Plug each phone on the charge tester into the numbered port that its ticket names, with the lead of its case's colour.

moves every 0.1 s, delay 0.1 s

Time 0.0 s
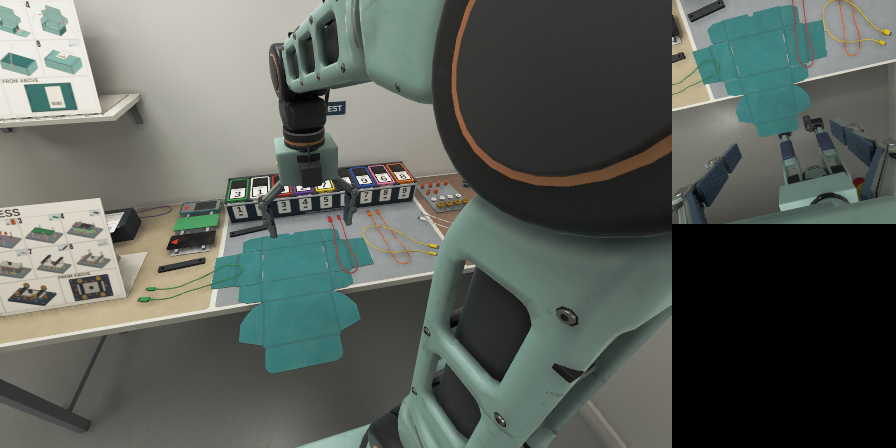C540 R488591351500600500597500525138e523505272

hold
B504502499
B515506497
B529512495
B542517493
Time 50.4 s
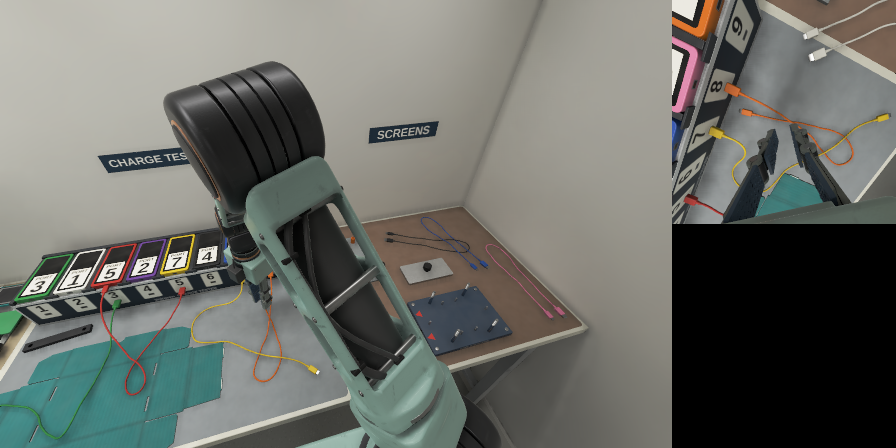C540 R452656351499600501579501438024e484523299

R531500467499538499500
R531500468500538499500
R531500467500538500500
R531500467499537500500
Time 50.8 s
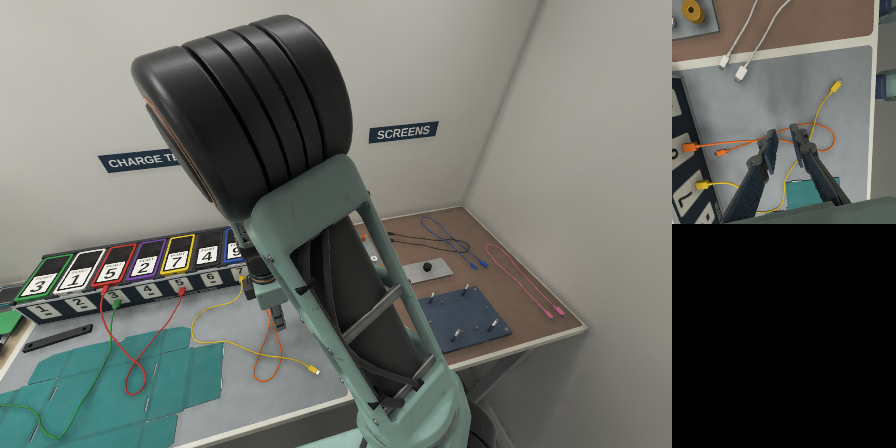C540 R465656337500600501532501405024e489516289

R531500467499537499500
R529500469499535499500
R525500473500531499500
R519501481500523499500
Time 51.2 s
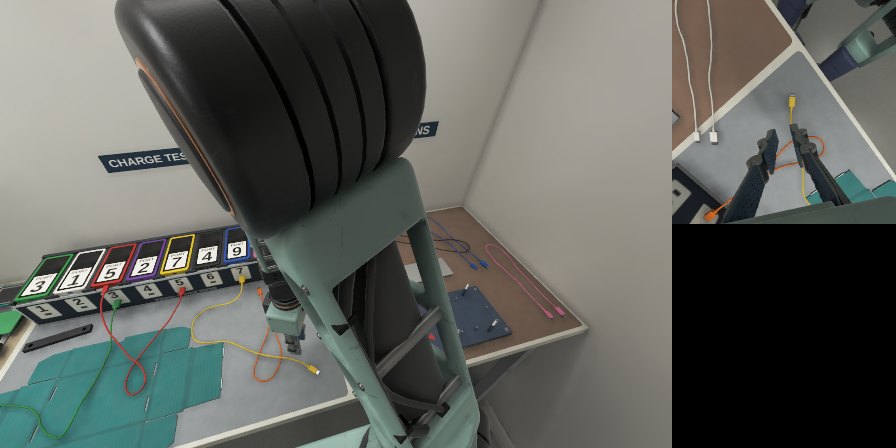C540 R479656323500600500478500403024e496511280

R511502488500514500500
R504501495499506500500
R502501498
R500500501500500499500
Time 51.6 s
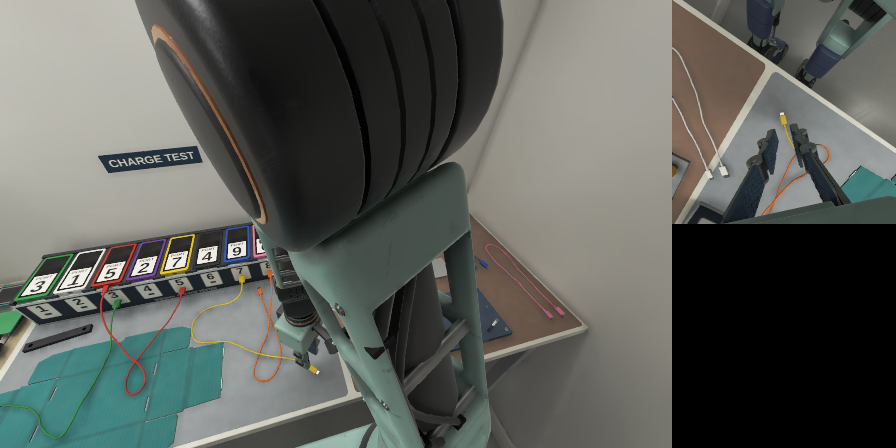C540 R484657317499600500455500411024e499510277

R500500500
R500500500
R500501500
R500506500
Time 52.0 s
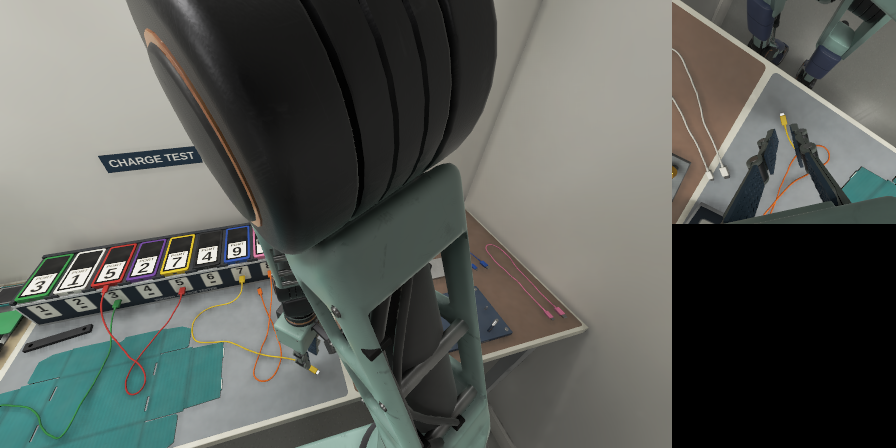C540 R484657317500600500455500411024e499510277

R500513500500501500500
R501523500500503500500
R501529499500503500500
R501526499500502500500
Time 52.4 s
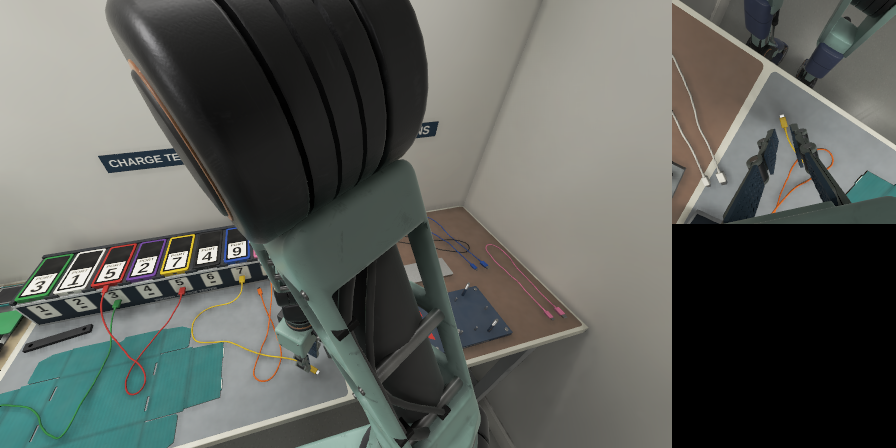C540 R484662317500600500453500412024e493512282

R500517500
R500508500
hold
hold
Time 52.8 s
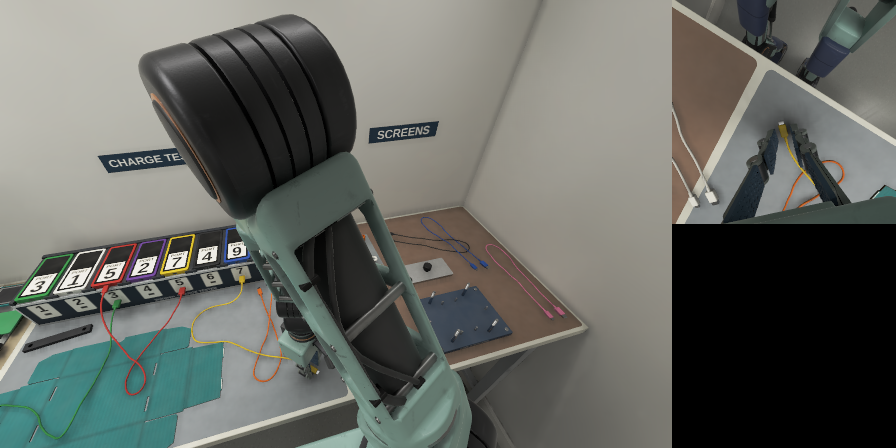C540 R485671317501600500451501413024e489517290

hold
R500500500
R500502500
R500504500
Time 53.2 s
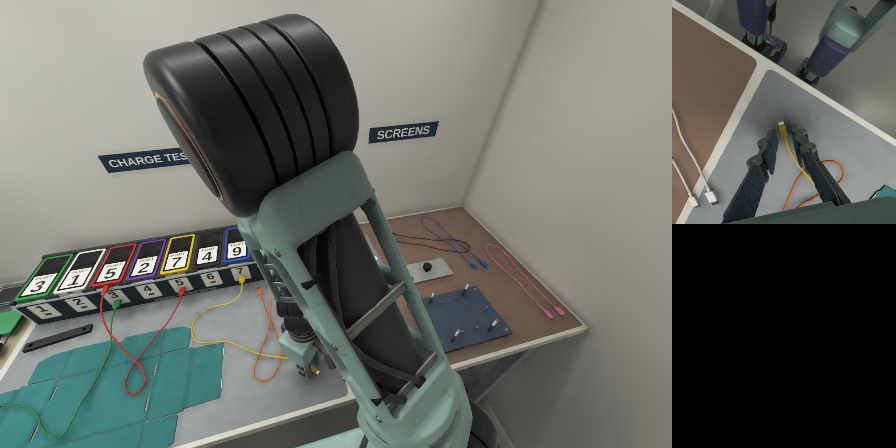C540 R484671317500600500451500413024e489517291

R500505501
R500500500
R500500500500500500500
hold
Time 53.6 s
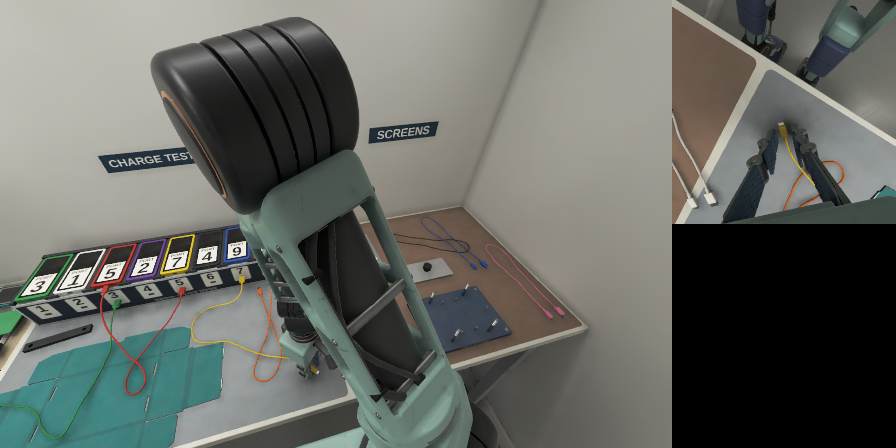C540 R484671317500600500452500413024e489517292

hold
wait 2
R499501501500500500476
hold
R499502501
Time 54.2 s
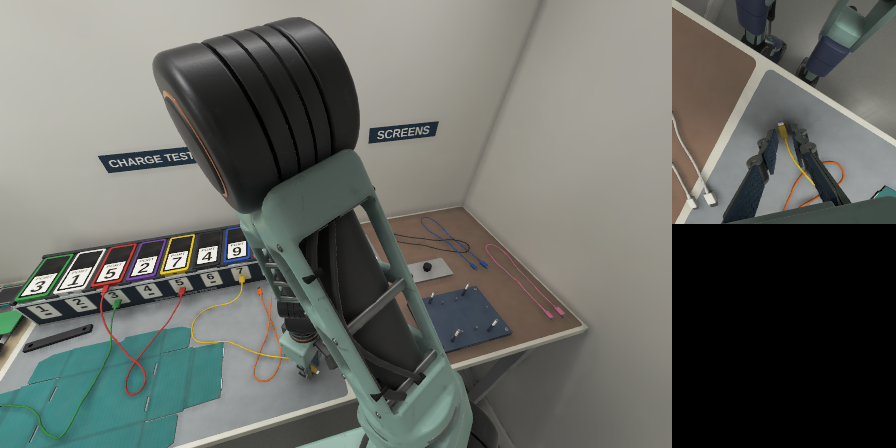C540 R484671317500600500451500413022e489517292

R500501500
hold
hold
hold
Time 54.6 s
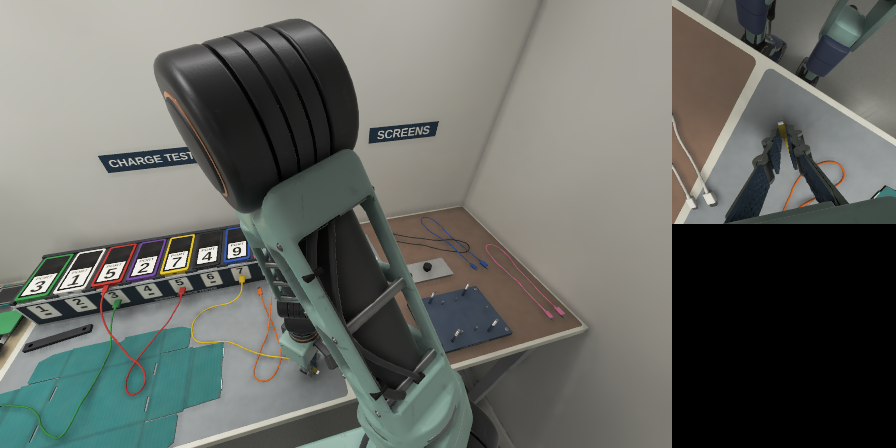C540 R484672317500600500451500413011e489517292

hold
R500492501
R498481502
R493465502500496500500
R487456504500491500500
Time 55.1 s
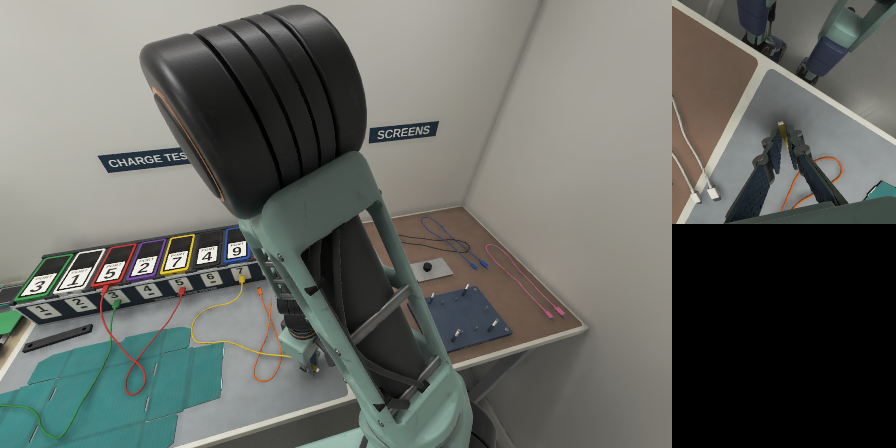C540 R484668317500600500451500413011e490515287

R476461509500482500500
R464472516500474499500
R455484520500468499500
R452493521500465500500
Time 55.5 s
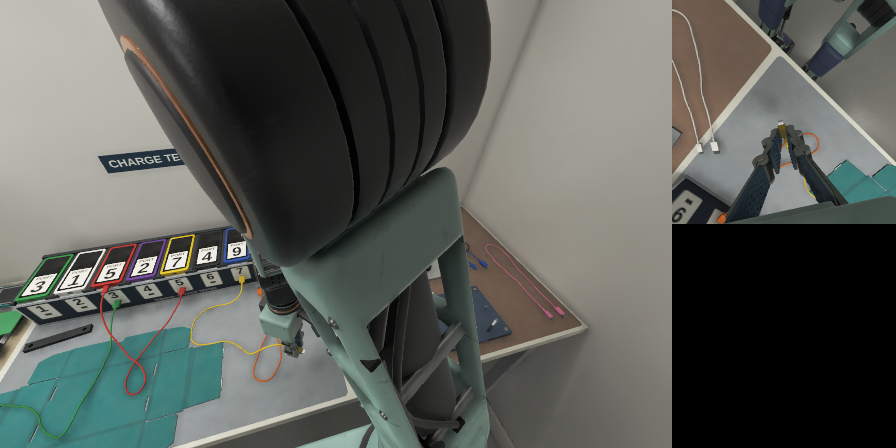C540 R474651321500600500475500403011e497510276

R452497521500465501500
R452497520500465501500
R451496520500465501500
R452496520500466501500
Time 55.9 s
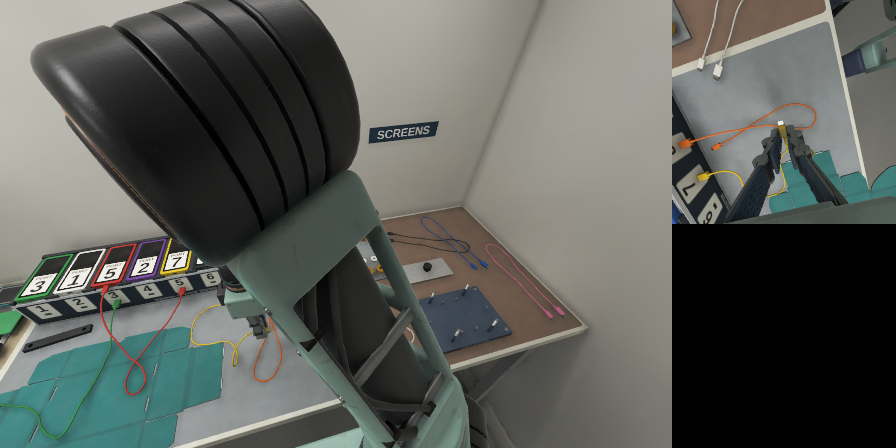C540 R453649330501600500527500404011e487515280

R453497520500466501500
R451498521500465501500
R451498521500465501500
R452498521500466502500
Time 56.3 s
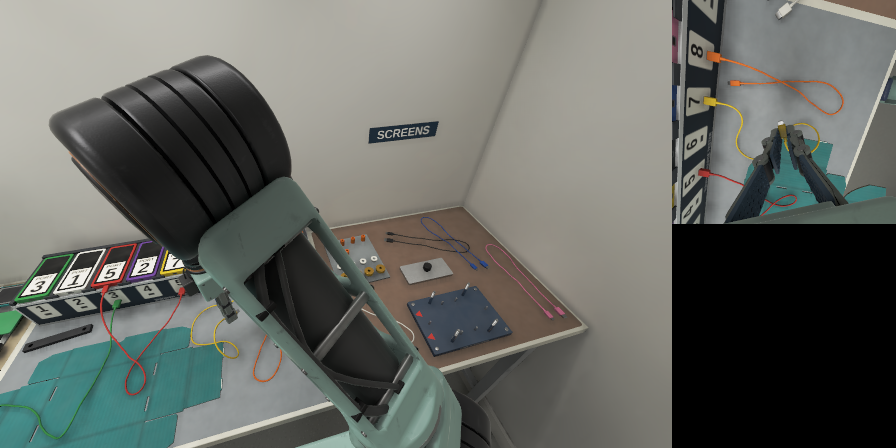C540 R432647339501600500572499431011e477523288

R452498521500466502500
R451498521500465501500
R452498521501466501500
R454497521501467501500
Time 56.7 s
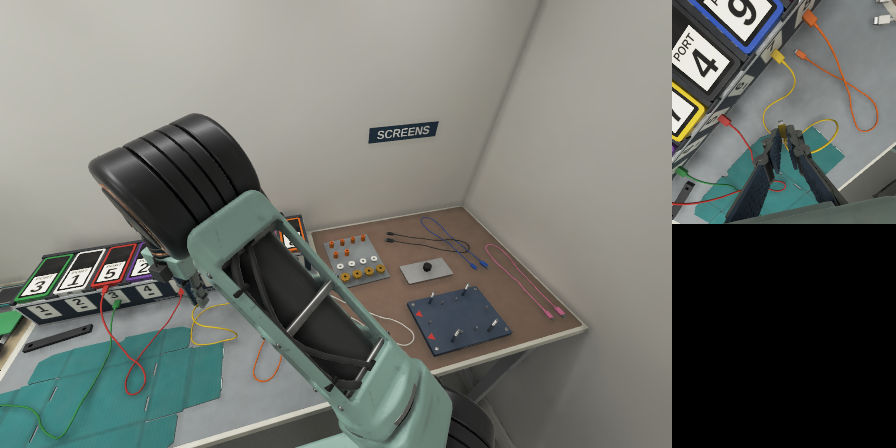C540 R411647348501600499597499476011e468534297

R458497521500471502500
R464499522500476502500
R476499520501485501500
R488499515501494501500
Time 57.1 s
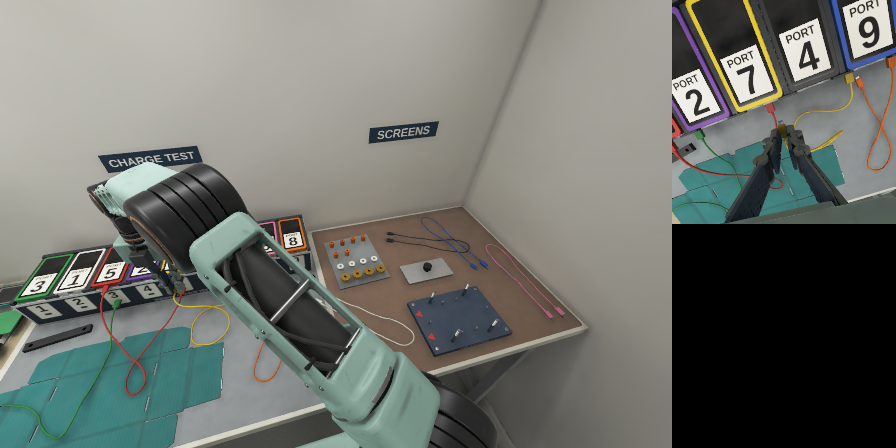C540 R393646357501600499598500520011e460550307

R496499508
hold
hold
R499499500
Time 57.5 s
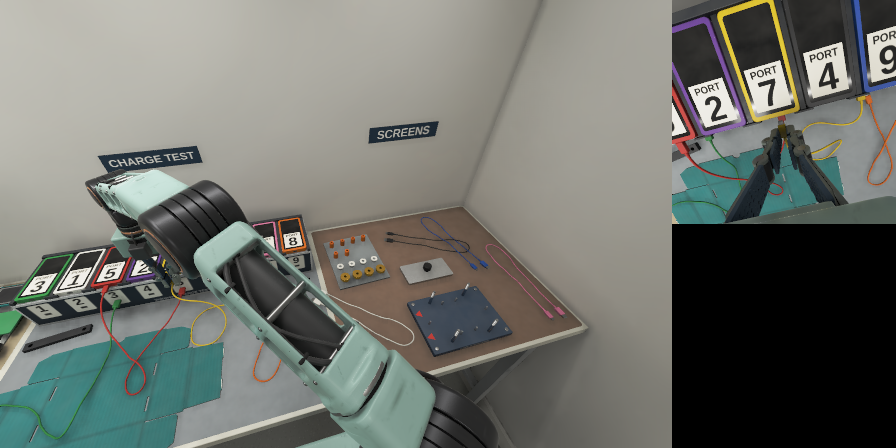C540 R390646361500600500597500525011e459556310

hold
hold
R499500502
R498500505
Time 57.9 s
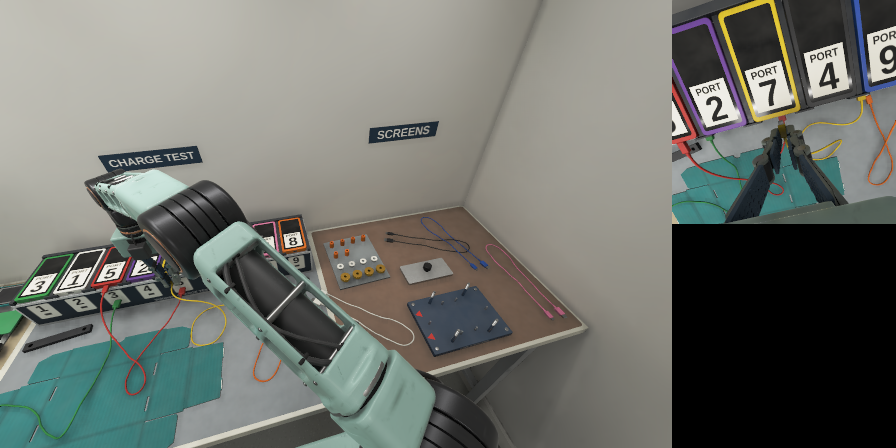C540 R390645361500600500597500525011e459556309

R498500507
R498501507
R498501507
R498500508
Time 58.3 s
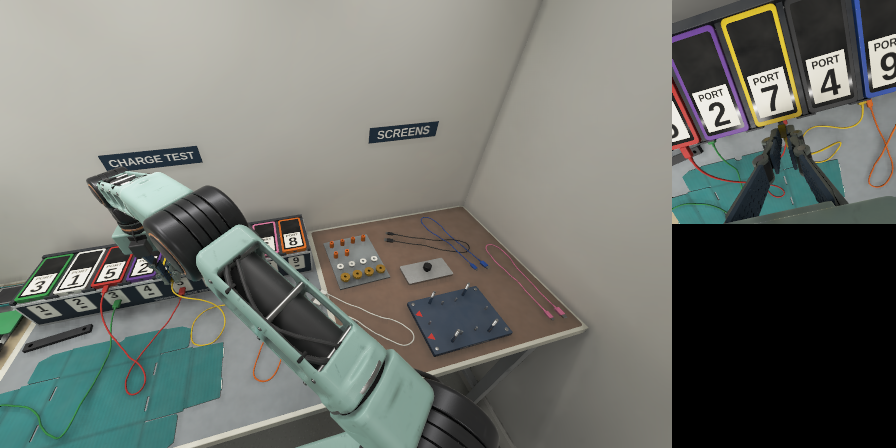C540 R389645363500600500597500525011e458559311

R498500510
R498500511
R498500510
hold
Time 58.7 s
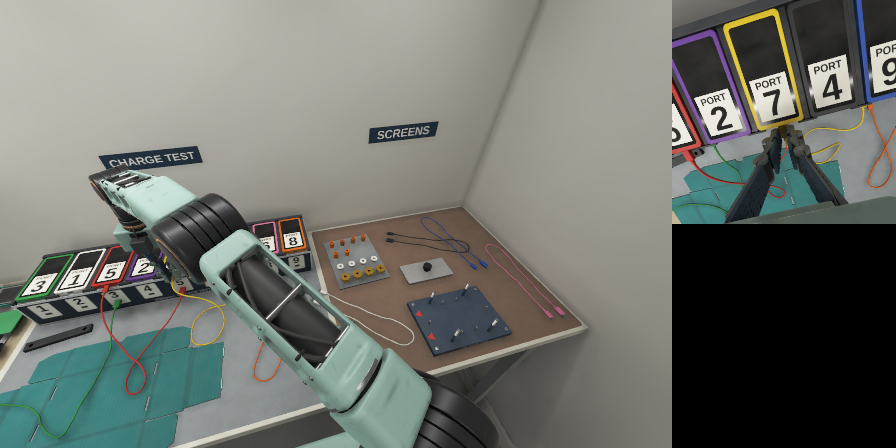C540 R388645365500600498597500526011e457563313

R498501509502500501500
hold
R499501508
R499501504
